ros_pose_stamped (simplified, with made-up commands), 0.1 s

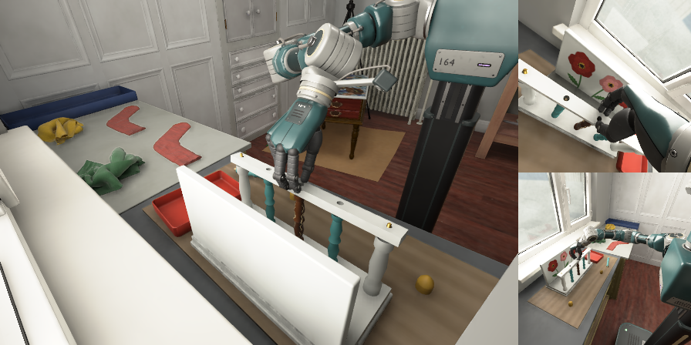R 619 -100 198, -1 0 -100, 100 -3 -1, 16, tips 16 31 123, 24 62 125, 7 62 125, -10 41 57, -21 40 52. Base. Camera 952 134 484, -59 -59 -55, -68 73 -5
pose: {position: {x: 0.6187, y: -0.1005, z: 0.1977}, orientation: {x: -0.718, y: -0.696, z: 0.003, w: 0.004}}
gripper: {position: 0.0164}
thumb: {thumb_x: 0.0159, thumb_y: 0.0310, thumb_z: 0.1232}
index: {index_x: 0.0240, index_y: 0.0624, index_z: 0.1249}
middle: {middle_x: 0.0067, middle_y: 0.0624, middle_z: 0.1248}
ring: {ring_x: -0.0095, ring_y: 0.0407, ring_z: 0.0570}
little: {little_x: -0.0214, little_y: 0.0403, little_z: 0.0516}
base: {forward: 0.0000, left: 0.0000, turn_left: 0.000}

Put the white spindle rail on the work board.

pose: {position: {x: 0.6182, y: -0.1003, z: 0.2060}, orientation: {x: -0.718, y: -0.696, z: 0.001, w: 0.003}}
gripper: {position: 0.0014}
thumb: {thumb_x: 0.0169, thumb_y: 0.0491, thumb_z: 0.1171}
index: {index_x: 0.0220, index_y: 0.0515, index_z: 0.1219}
middle: {middle_x: 0.0057, middle_y: 0.0515, middle_z: 0.1208}
ring: {ring_x: -0.0105, ring_y: 0.0416, ring_z: 0.0562}
little: {little_x: -0.0211, little_y: 0.0405, little_z: 0.0512}
